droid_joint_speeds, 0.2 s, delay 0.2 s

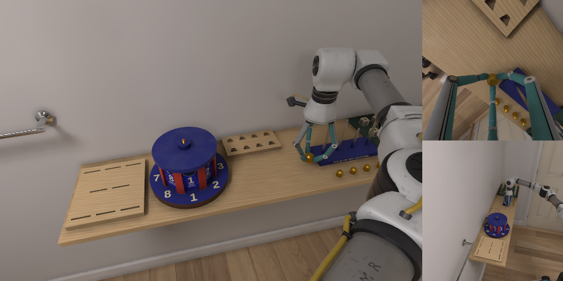R joints 116 70 -105 47 -86 93 -121, 573 -669 44, 0 0 -100, 14 -99 0, 22, tips 0 -17 199, 14 8 199, -16 9 199. Torso joints 215. Base. Camera 101 -262 592, 75 -17 -64, -27 -96 -7

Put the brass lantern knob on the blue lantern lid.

[0.09, -0.04, 0.03, -0.07, -0.06, 0.11, -0.04, 0.96, 0.000, 0.008, -0.005, -0.015, -0.003, -0.008, 0.008, -0.005, -0.007, 0.000, 0.000, 0.000, 0.00]
